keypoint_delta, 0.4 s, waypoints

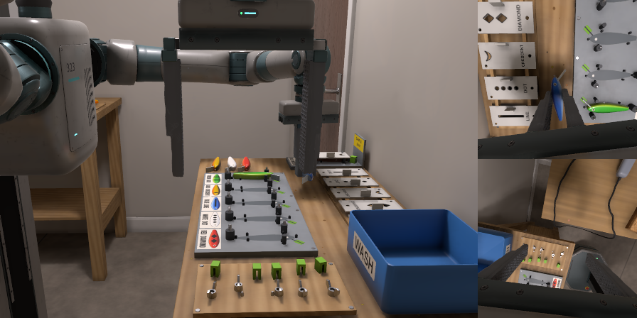R 5 134 442, 0 100 0, -99 0 -11, 128. L 160 313 964, 0 100 0, -98 0 -18, 23. Base. Camera 350, 0 28 96, 100 0 0

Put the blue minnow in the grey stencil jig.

R500500500 L477483474511499489490499509 B500500500
